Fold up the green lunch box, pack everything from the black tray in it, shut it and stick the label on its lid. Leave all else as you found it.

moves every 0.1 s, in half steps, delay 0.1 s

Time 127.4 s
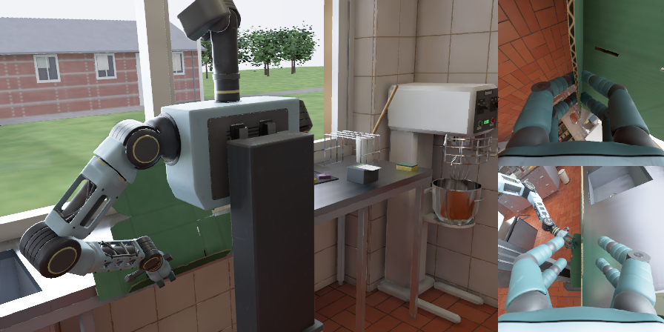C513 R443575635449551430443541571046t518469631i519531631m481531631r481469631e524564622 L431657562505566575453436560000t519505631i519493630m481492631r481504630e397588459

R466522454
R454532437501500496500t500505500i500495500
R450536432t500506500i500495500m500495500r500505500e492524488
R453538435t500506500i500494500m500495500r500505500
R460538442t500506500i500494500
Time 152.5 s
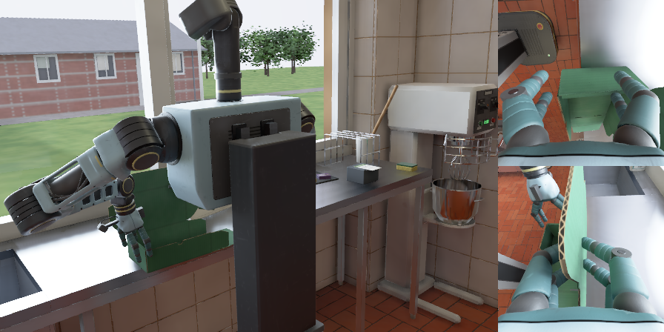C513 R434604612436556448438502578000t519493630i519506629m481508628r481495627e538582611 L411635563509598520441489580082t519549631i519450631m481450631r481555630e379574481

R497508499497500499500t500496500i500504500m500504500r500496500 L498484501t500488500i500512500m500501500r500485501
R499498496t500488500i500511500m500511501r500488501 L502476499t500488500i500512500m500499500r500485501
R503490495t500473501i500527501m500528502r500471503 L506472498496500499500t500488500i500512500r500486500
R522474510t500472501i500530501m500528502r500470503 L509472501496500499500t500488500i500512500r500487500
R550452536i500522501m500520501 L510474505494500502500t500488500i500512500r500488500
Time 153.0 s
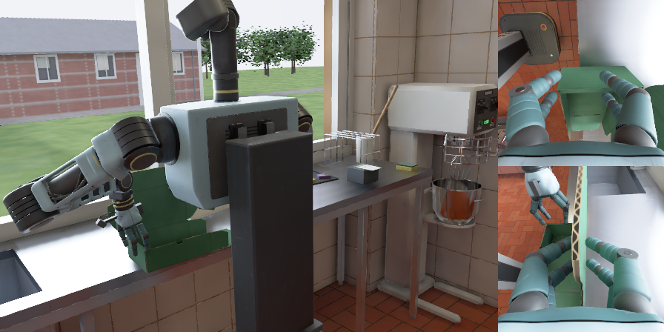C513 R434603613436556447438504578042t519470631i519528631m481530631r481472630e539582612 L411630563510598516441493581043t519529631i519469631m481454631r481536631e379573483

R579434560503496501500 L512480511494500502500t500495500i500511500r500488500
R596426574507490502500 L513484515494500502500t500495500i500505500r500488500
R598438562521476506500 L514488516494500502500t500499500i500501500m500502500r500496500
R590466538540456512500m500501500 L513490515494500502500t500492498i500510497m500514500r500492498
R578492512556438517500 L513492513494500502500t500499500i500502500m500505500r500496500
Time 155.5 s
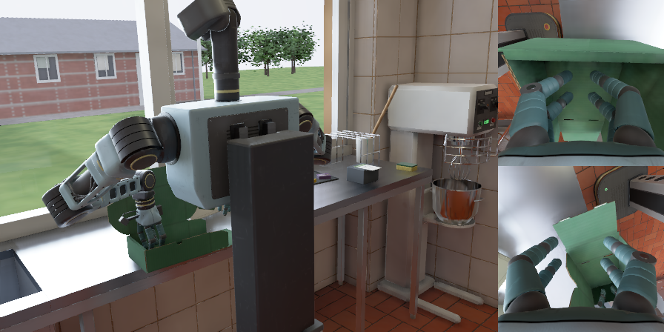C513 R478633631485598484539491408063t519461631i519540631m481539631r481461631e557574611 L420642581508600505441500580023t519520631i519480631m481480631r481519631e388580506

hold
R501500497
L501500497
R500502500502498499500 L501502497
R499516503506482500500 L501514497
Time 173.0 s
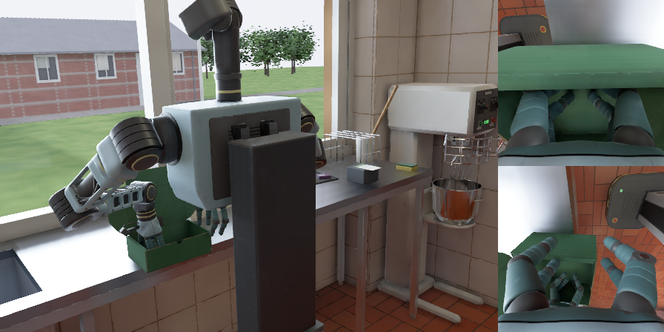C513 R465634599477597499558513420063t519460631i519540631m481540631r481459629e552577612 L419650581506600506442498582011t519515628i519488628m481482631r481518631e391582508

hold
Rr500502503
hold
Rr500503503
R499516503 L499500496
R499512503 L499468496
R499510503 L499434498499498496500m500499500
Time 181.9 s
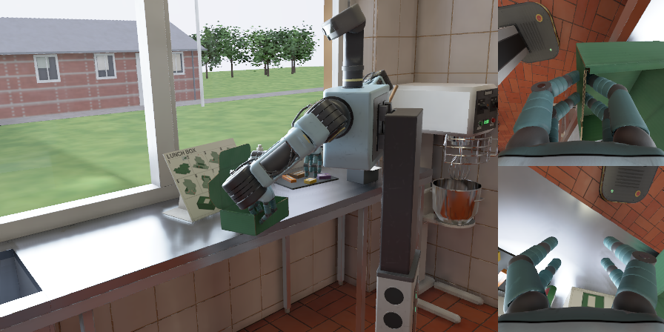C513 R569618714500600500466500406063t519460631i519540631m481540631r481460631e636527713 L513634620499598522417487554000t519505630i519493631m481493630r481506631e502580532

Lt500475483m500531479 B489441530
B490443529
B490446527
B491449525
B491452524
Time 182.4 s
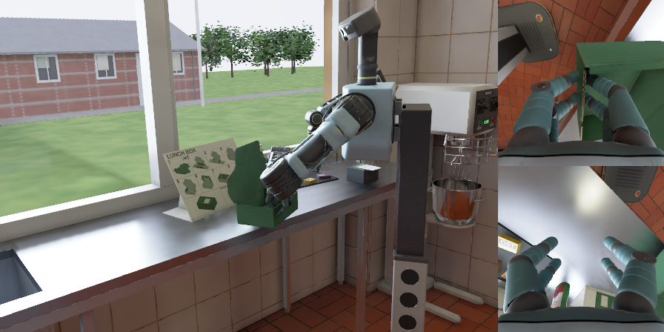C513 R573618736500600500477500403063t519460631i519540631m481540631r481460631e640527742 L527634636496598522412487545000t519505630i519493631m481493630r481506631e526580547

B492456523
B492459521
B493463518
B494467516
B495471515
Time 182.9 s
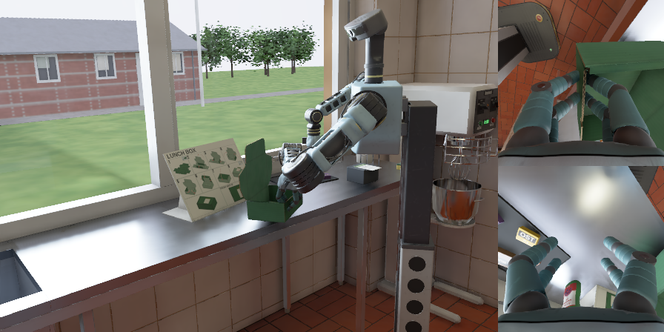C513 R575618752500600500484500401063t519460631i519540631m481540631r481460631e641527763 L536634649495598521408487538000t519505630i519493631m481493630r481506631e542580560

B495476513
B496480510
B497485507
B498489505
B498494503
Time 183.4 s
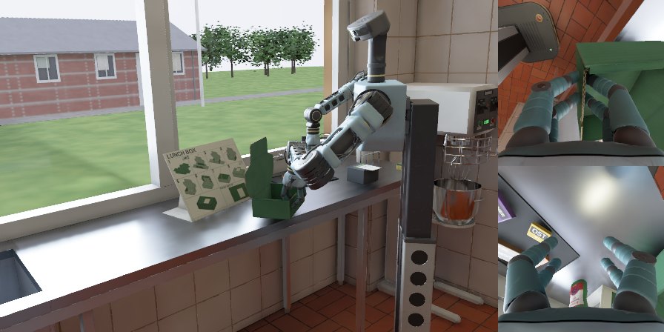C513 R575618759500600500487500401063t519460631i519540631m481540631r481460631e641527773 L540634655494598521407487535000t519505630i519493631m481493630r481506631e549580566

hold
hold
hold
hold
Lm500530480
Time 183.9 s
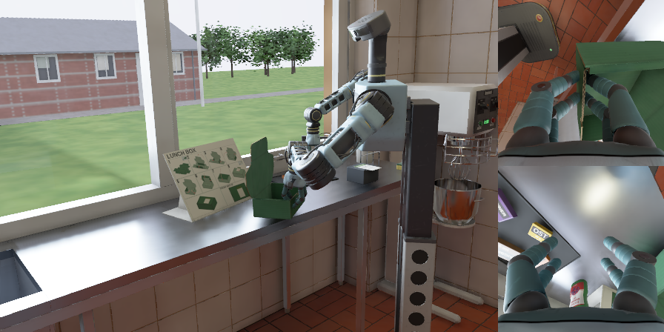C513 R575618759500600500488500401063t519460631i519540631m481540631r481460631e641527774 L541634655494598521407487535000t519505630i519493631m481493630r481506631e549580567

hold
hold
hold
hold
R494506544500480500500t500489500i500511500m500511500r500489500 L472506497500508500500
R489516594500460500500 L442512496500518500500
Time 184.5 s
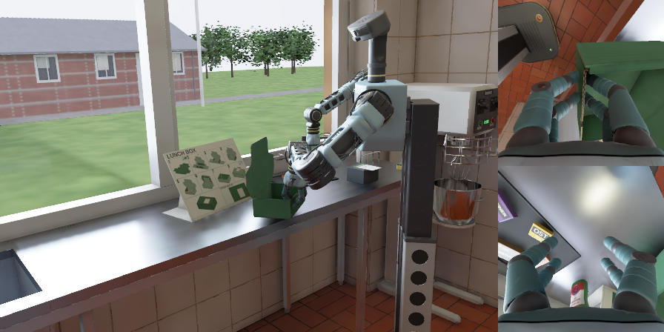C513 R575618760500600500488500401064t519460631i519540631m481540631r481460631e641527774 L541634655494598521407487535000t519505630i519493631m481493630r481506631e549580567

R483524632500446500500t500491500 L419516497499524498500
R481526645501440502500 L415518499499526498500
R480526650501438502500 L423520498496522493500
R482524649503438501500 L439522499494516489500
R483530647503440501500 L458520499491510486500
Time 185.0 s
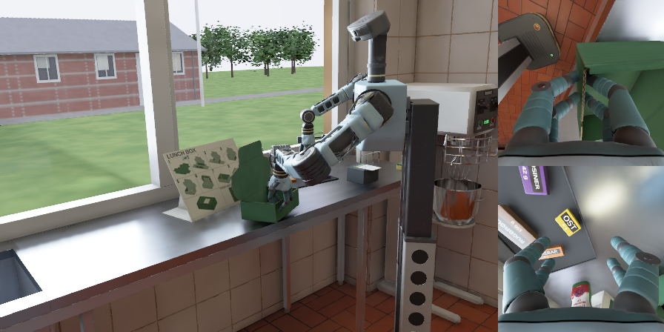C513 R571623787500600499526499404084t519449631i519550631m481550631r481450631e637534775 L525638655501598520413491549000t519505630i519493631m481493630r481506631e545577571

R482538643503440501500 L477518501493504485500
R483548634503444501500 L490512501494502489500
R485554621504450501500
R490550596504458501500
R494540571504468501500
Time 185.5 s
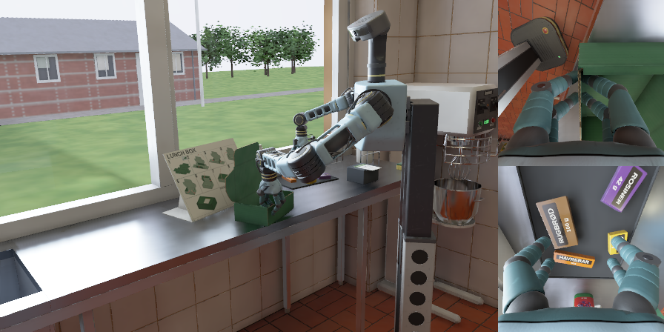C513 R567632815500600498562498421084t519449631i519550631m481550631r481449631e626552776 L521641656509598515415500552000t519504630i519492631m481493630r481505630e544577576

R497524541504480501500
R500512519
Lt500475483i500536473m500531479r500467475
hold
hold
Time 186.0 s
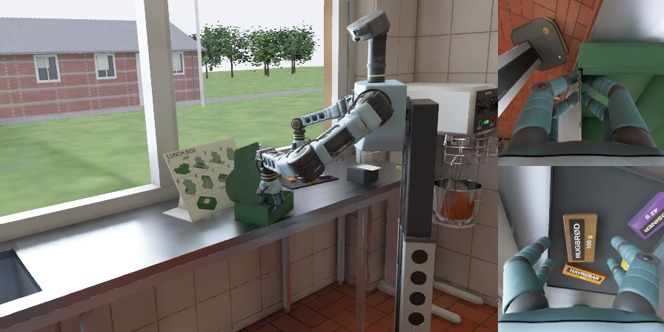C513 R566637823500600500571500429084t519449631i519550631m481550631r481449631e621557775 L521641656509598515415500552000t519504630i519492631m481493630r481505630e544577576

hold
hold
hold
R501496496
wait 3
R502530493504506499500t500505500i500495500m500496500r500504500 Lt500481488i500529481m500524486r500474483
R501558491509510497500 Lt500493496i500511495m500509496r500490495
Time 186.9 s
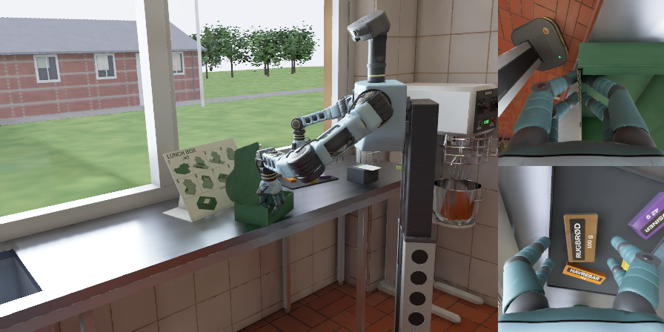C513 R566637823500600500570500429084t519449631i519550631m481550631r481449631e621557775 L521641656509598515415500552000t519504630i519492631m481493630r481505630e544577576

R503570491t500505500i500495500m500496500r500504500 Lt500501500i500499500m500499500r500501500
R503560495t500505500i500495500m500496500r500505500 L501492497t500503500i500497500m500497500r500503500
R503538495t500505500i500495500m500496500r500505500 L503458495500498500500t500505500i500495500m500495500r500505500
Rt500505500i500495500m500496500 L502420487502492499500t500518500i500483499m500483499r500518499
Rt500505500i500495500m500495500r500505500 L504404461504478494500t500528501i500472500m500472500r500529500
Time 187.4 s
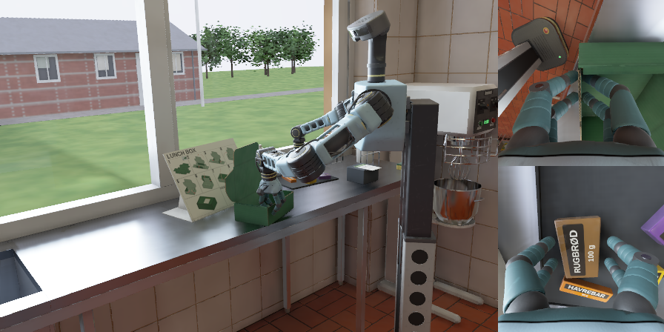C513 R566649822502600504567502426069t519458631i519543631m481545631r481456631e618563773 L521637655509598515414500552005t519509630i519488631m481488631r481510631e543575575

R503498497t500505500i500495500m500495500r500505500 L504410429507462489500t500530501i500471500m500471500r500531500
Rt500505500i500495500m500495500r500505500 L507432399511448484500t500521500
Rt500505500i500495500m500495500r500505500 L509452379515438482500m500489500r500512500
Rt500505500i500495500m500495500r500505500 L510464370516432480500
Rt500505500i500495500m500495500r500505500 L510470366516430480500
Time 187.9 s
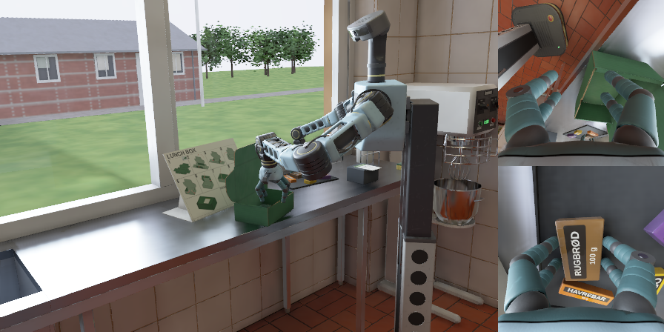C513 R566649822502600504567502426056t519464631i519537631m481538631r481462631e618563773 L522622639510596526403504523068t519542631i519458631m481458631r481542631e551569553

Rt500499500i500500501m500500499r500505500 L510470366516430478500
Rt500499500i500501500r500505500 L511470368516430478500
Rt500501500i500498500m500498500r500501500 L510472372516432480500
R501490496t500506499i500491499m500491500r500508499 L509474379515436480500
R498448488500504500500t500511498i500484497m500484498r500514497 L508478398511446484500
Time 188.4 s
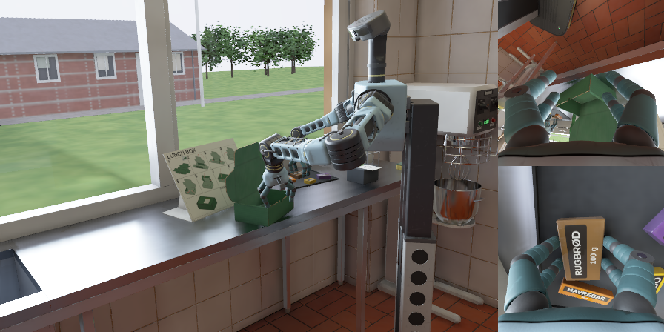C513 R566649822502600504567502426056t519464631i519537631m481538631r481466631e618563773 L524616613507591541405518475069t519543631i519457631m481457631r481543631e571552531

R495404472500508500500t500513497i500481496m500481497r500518496 L505482420511456488500
R488400432500518500500t500512498i500482497 L505488450
R481424386500530500500t500511498 L504492473503486497500
R474454353499538498500
R471470337497542499500
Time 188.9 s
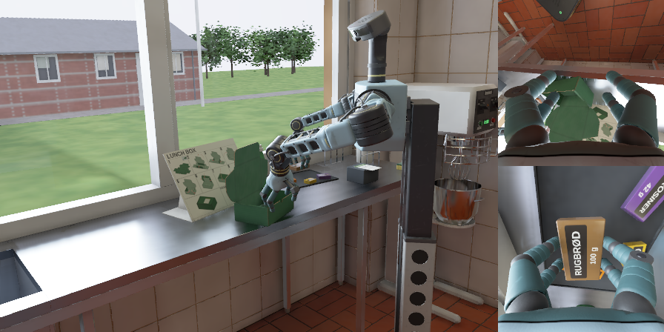C513 R563634810502600505558503419052t519467631i519535631m481536631r481467631e627551776 L524613601502588548415526455069t519543631i519457631m481457631r481543631e579541527

R469478331497544499500
R469480331498544501500 L501500497
R469480331498546501500
R470480333498546501500e472526497
R469482331496546501500
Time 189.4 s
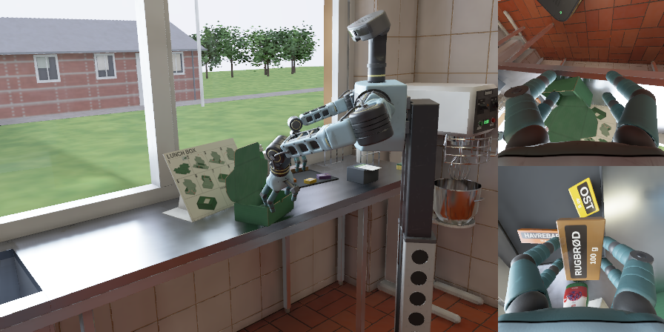C513 R557630776504600504531503405052t519467631i519535631m481536631r481467631e627551776 L524613601502588547415527454069t519543631i519457631m481457631r481543631e579541527

R470482333498544501500
R468482332498544501500
R466480334498544501500
R462482335498544501500
R455482338498542501500
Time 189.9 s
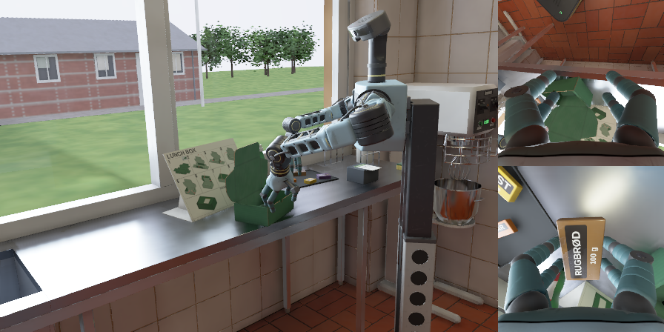C513 R550626742504600503499503400052t519467631i519535631m481536631r481467631e615564772 L524613600502588547415527454069t519543631i519457631m481457631r481543631e579541527

R442486344498540501500
R429488349498540501500
R420490354498538501500
R414490356500536500500
R412490356501536502500
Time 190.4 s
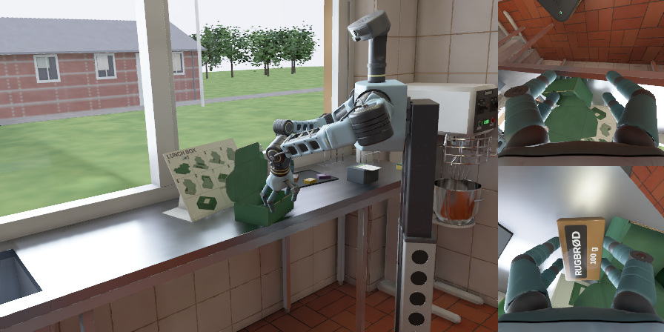C513 R536624710505600501470502405052t519467631i519535631m481536631r481467631e591578755 L524613600502588547415527454069t519543631i519457631m481457631r481543631e579541527

R414496362501536502500
R428530383499530503500
R443570411499522503500
R468606447499514503500
R486618477
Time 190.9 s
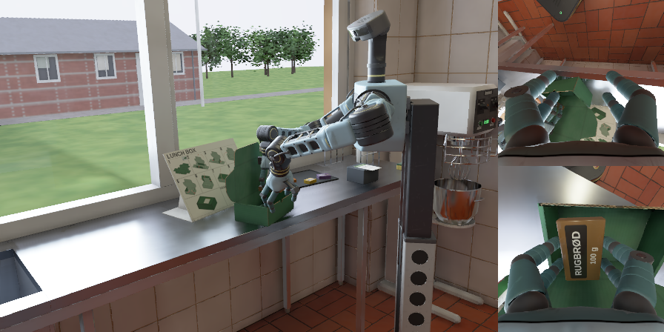C513 R520630685506600500451503413052t519467631i519535631m481536631r481467631e576582733 L524613600502588548415527454069t519543631i519457631m481457631r481543631e579541527

R499606496
R503582503
R504550505
R504526505
hold
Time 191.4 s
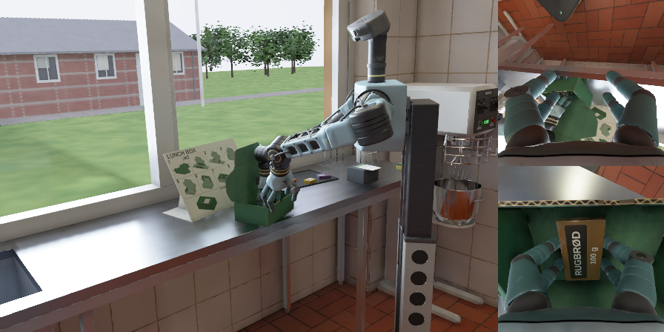C513 R519648683506600500449503414052t519467631i519535631m481536631r481467631e577586729 L524613600502588548415527454069t519543631i519457631m481457631r481543631e579541527

hold
hold
hold
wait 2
R501498504 L504498505
R502500506
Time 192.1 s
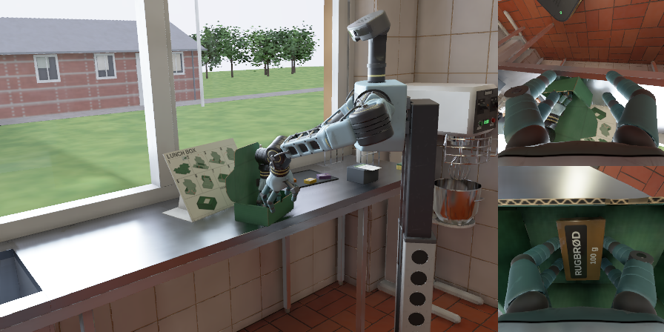C513 R519649684505600500449502414052t519467631i519535631m481536631r481467631e578586729 L524613600502588548415527454069t519543631i519457631m481457631r481543631e579541527

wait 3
Rt500509499i500484497m500484497r500515497
Rt500504500i500493499m500493499r500507499
Rt500499500i500501500m500501500r500499500
Rt500498500i500503500m500503500r500497500
Rt500496500i500504500m500504500r500496500
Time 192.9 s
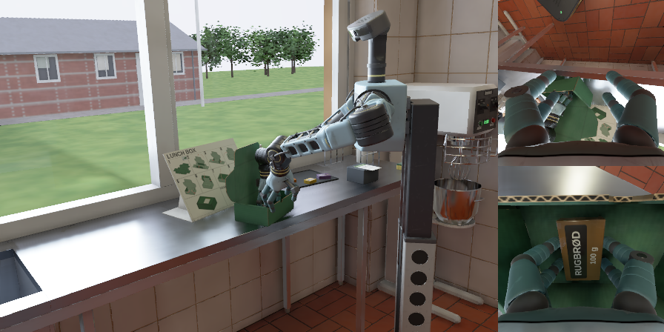C513 R519649684505600500449502414055t519465631i519537631m481538631r481466631e578586730 L524613601502588548415527454069t519543631i519457631m481457631r481543631e579541527

Rt500490500i500509500m500509500r500489500
Ri500507500m500507500r500491500
Rt500494500i500504500m500504500
Ri500501500
Rm500499500
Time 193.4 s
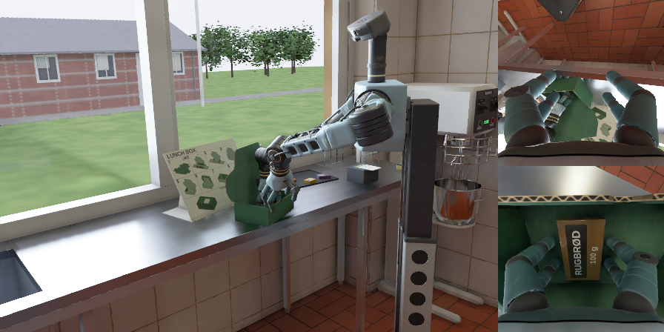C513 R519649684505600500449502414072t519456631i519544631m481545631r481456631e578586730 L524613601502588548415527454069t519543631i519457631m481457631r481543631e579541527

R503498501
R503462501
R503410501
R508372512e487466536
R520358527500502500500
R540388558500508500500
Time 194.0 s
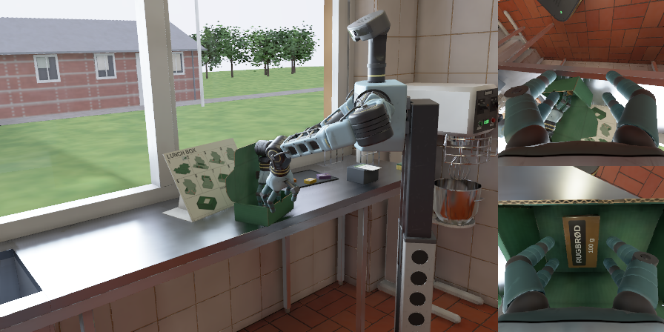C513 R519635685504600499449502414072t519456631i519544631m481544631r481456631e577582735 L524613601502588548415527454069t519543631i519457631m481457631r481543631e579541527

R564432593500512500500
R582474620500516500500
R591494634502518499500
R595502639501520497500
R595506639501520497500
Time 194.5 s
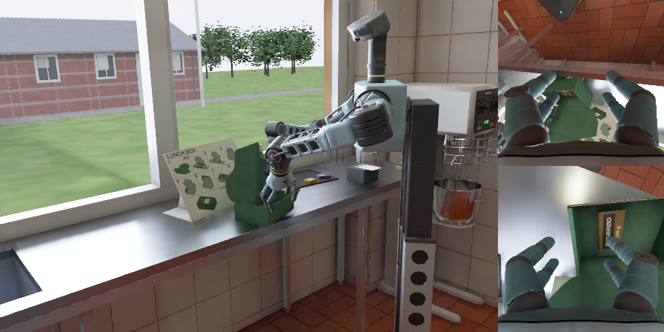C513 R533624705503600499441501420072t519456631i519544631m481544631r481456631e593580755 L524613601502588548415527454069t519543631i519457631m481457631r481543631e579541527

R585508643501520497500
R570512648502522499500
R549514654502524499500
R531518658502526499500
R517520661503528501500
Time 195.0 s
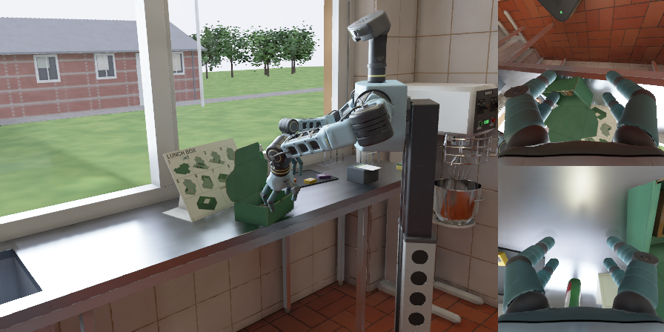C513 R547626735502600499429501430072t519456631i519544631m481544631r481456631e616568770 L524613601502588548415527454069t519543631i519457631m481457631r481543631e579541527

R512522663503528501500
R507522662503528501500
R509522661503528501500
R509522661503528503500
R511522661503528503500
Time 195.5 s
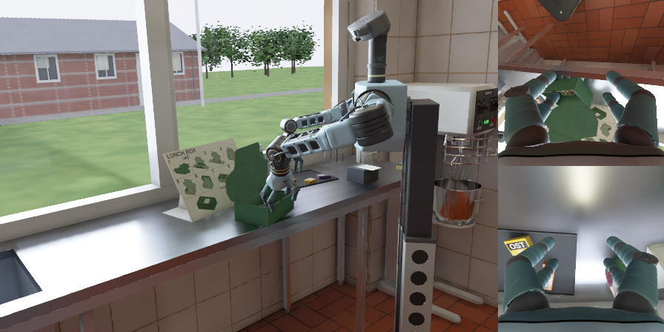C513 R548631768502600498416501445072t519456631i519544631m481544631r481456631e623561774 L524613601502588548415527454069t519543631i519457631m481457631r481543631e579541527

R509522655503528503500
R508522647503526501500
R507518624504522501500
R507514597504518501500
R506508561504512501500
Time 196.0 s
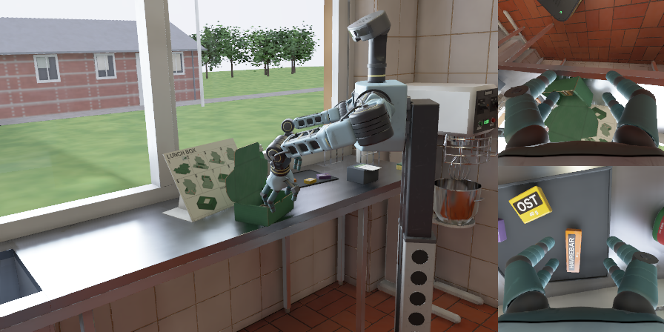C513 R550636798501600499408500462072t519456631i519544631m481544631r481456631e619563773 L524613601502588547415527454069t519543631i519457631m481457631r481543631e579541527

R504504530
hold
hold
hold
hold
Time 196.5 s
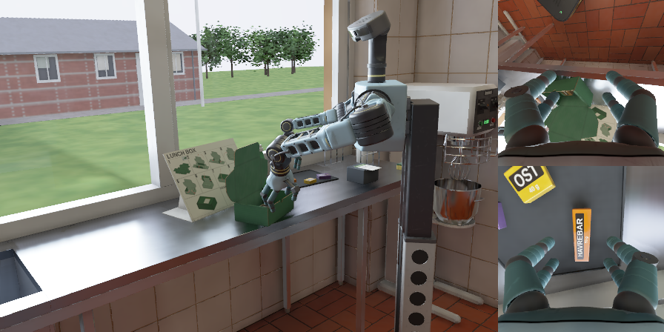C513 R550637804500600500406500465072t519456631i519544631m481544631r481456631e618564772 L524613601502588547415527454069t519543631i519457631m481457631r481543631e579541527

hold
hold
R501498496
hold
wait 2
R501532496t500505500i500495500m500495500r500505500
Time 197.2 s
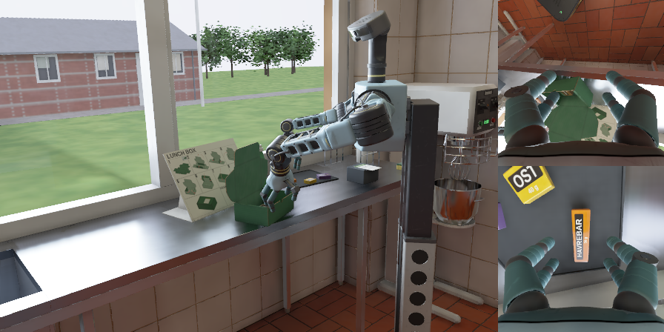C513 R550637804500600500406500465072t519456631i519544631m481544631r481456631e618564772 L524613601502588547415527454069t519543631i519457631m481457631r481543631e579541527

R500562494
R500574494t500505500i500495500m500495500r500505500
R501562497t500505500i500495500m500495500r500505500 L502500499
R504538499t500505500i500495500m500495500r500505500
R504518499t500505500i500495500m500495500r500505500
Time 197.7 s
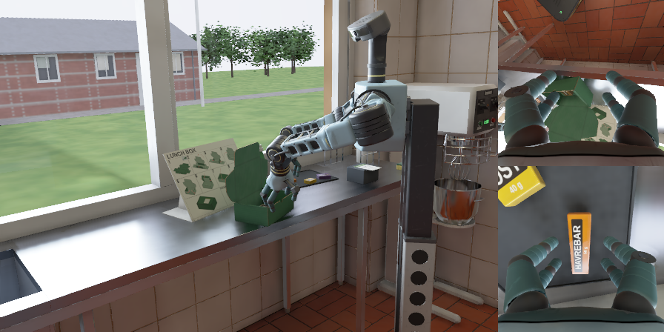C513 R550648803501600500406501465060t519462631i519538631m481538631r481462631e614569770 L524613601502588547415527454069t519543631i519457631m481457631r481543631e579541527

Rt500505500i500495500m500495500r500505500
Rt500505500i500495500m500495500r500505500
Rt500505500i500495500m500495500r500505500
Rt500505500i500495500m500495500r500505500
Rt500505500i500495500m500495500r500505500
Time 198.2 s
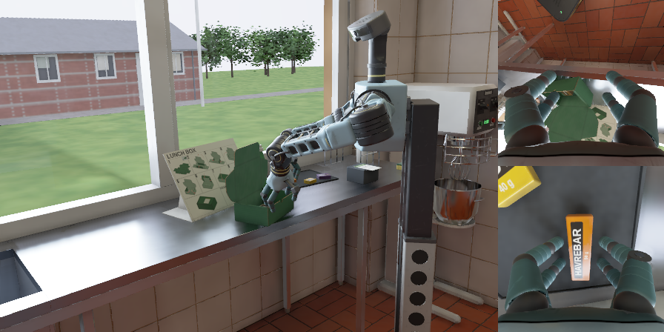C513 R550649803500600500406500465046t519469631i519532631m481532631r481468631e614570769 L524613601502588547415527454069t519543631i519457631m481457631r481543631e579541527

Rt500505500i500495500m500495500r500505500
Rt500505500i500495500m500495500r500505500
Rt500505500i500495500m500495500r500505500
Rt500505500i500495500m500495500r500505500
Rt500505500i500495500m500495500r500505500
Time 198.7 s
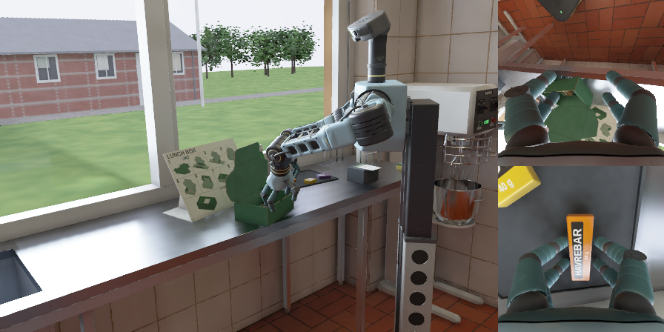C513 R550649803500600500406500465032t519477631i519525631m481525631r481475631e614570769 L524613601502588548415527454069t519543631i519457631m481457631r481543631e579541527

Rt499500500i500498500m500495500r500505500
Rt500501500m500499500r500501500
Rt500505499i500492498m500493498r500506498
Rt500510497i500486496m500487496r500513496
Rt500512496i500482494m500483494r500517494
R501490497
R501448491e516470516
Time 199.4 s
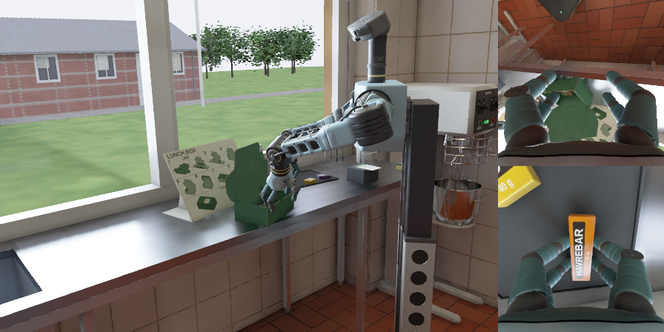C513 R550649803500600500406500465026t519480631i519522631m481522631r481479631e614570769 L524613601502588547415527454069t519543631i519457631m481457631r481543631e579541527

R503406478500498500500
R503400438500490500500
R505422395498482501500
R505450362498476501500
R505466344497474499500
